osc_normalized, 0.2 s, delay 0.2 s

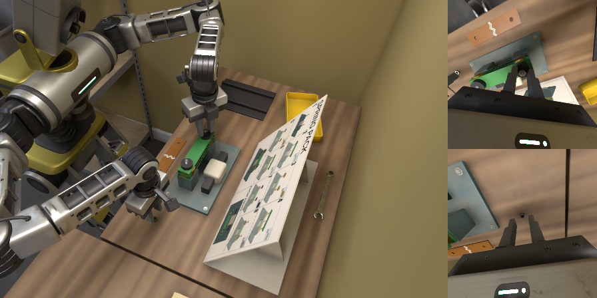R 382 -185 42, 0 0 -100, -8 -100 0, 26. L 422 62 125, 0 0 -100, 61 80 0, 21. Base. Camera 686 -518 823, -21 59 -78, 93 36 2

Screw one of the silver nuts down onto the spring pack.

[0.000, 0.000, 0.000, 0.000, 0.000, 0.000, 0.52, 0.000, 0.000, 0.000, 0.002, -0.001, 0.694, 0.61, 0.000, 0.000, 0.000]
